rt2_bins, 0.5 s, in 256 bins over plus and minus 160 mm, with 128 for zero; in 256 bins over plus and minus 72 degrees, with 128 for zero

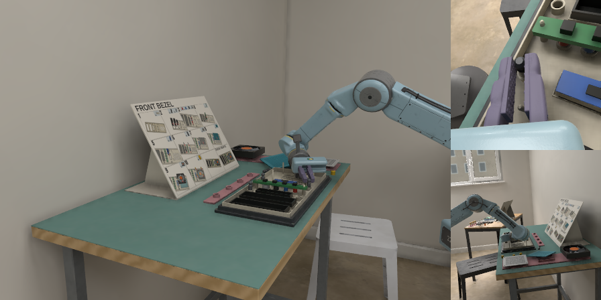R 568 -152 45, -4 94 -34, 100 4 0, 10. Base. Camera 806 896 352, 0 -98 -21, -100 0 0

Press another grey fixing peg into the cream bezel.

0 128 128 127 128 127 128 183 128 128 128
